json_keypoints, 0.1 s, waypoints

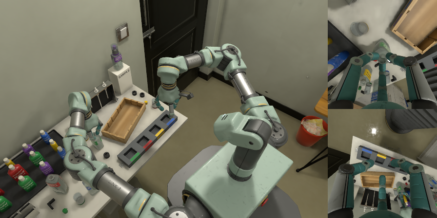R 437 -113 1136, 0 0 -100, 0 100 0, 45, tips 0 -31 146, 26 15 147, -26 15 147. L 648 179 1006, 0 0 -100, 0 -100 0, 18, tips 0 18 147, 15 -8 148, -14 -8 148. Base. Camera -65 351 1958, 49 -42 -77, -67 -74 -2
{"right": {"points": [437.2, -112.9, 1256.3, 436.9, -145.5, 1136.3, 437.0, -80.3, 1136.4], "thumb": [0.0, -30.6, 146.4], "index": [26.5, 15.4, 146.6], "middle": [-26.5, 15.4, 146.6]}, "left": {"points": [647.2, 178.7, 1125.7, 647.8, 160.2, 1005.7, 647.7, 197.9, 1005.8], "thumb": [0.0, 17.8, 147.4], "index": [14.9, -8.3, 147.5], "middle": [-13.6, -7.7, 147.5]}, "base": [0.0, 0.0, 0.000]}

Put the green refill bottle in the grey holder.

{"right": {"points": [437.3, -112.7, 1256.2, 437.1, -145.2, 1136.2, 437.2, -80.0, 1136.2], "thumb": [0.0, -31.5, 146.7], "index": [26.9, 15.5, 146.7], "middle": [-26.9, 15.5, 146.7]}, "left": {"points": [647.5, 179.7, 1125.3, 647.3, 169.2, 1005.3, 647.3, 189.8, 1005.3], "thumb": [0.0, 3.5, 139.9], "index": [-3.1, 2.0, 137.0], "middle": [2.7, 1.5, 137.2]}}
